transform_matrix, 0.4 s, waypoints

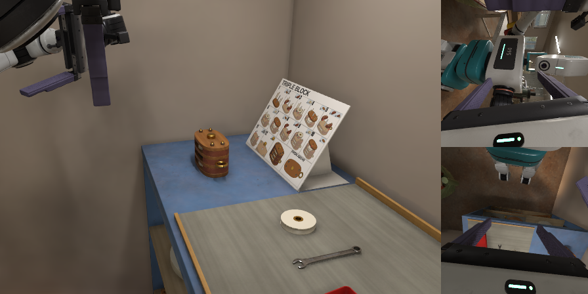R 368 36 412, 0 0 -100, 0 100 0, 128. L 233 184 445, -70 -70 -14, 2 -22 98, 128. Base. Camera 368 -598 552, 30 88 -38, 95 -32 1
right matrix: -1.000 0.000 0.005 0.368 0.000 1.000 0.001 0.036 -0.005 0.001 -1.000 0.412; gripper: 0.128
left matrix: 0.714 0.018 -0.700 0.233 -0.680 -0.220 -0.700 0.184 -0.167 0.975 -0.145 0.445; gripper: 0.128
base: 0.000 0.000 0.000

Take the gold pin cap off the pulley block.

right matrix: -1.000 0.000 0.001 0.371 0.000 1.000 0.002 0.037 -0.001 0.002 -1.000 0.411
left matrix: 0.713 0.021 -0.701 0.236 -0.680 -0.220 -0.699 0.185 -0.169 0.975 -0.142 0.444
base: 0.079 0.005 0.132
